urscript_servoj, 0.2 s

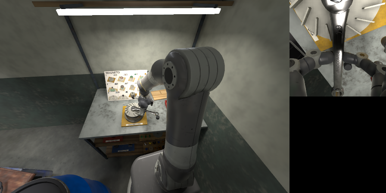R joints 7 12 11 124 -16 51 28, 484 17 104, 1 0 -100, 81 -59 0, 13, tips 0 -19 157, 30 94 176, 0 18 159, -30 94 176. Torso joints 630. Camera 20 135 753, 69 -18 -71, -25 -97 0
servoj([0.1284, 0.2163, 0.1836, 2.1608, -0.2875, 0.8856, 0.4915])
rq_move(233)
set_thumb([0.000, -0.019, 0.157])
set_index([0.030, 0.094, 0.176])
set_middle([0.000, 0.018, 0.159])
set_ring([-0.030, 0.094, 0.176])
set_torso([0.630])

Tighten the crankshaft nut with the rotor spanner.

servoj([0.0828, 0.1910, 0.1699, 2.1957, -0.2735, 0.8822, 0.6910])
rq_move(255)
set_thumb([0.000, -0.008, 0.150])
set_middle([0.000, -0.005, 0.145])
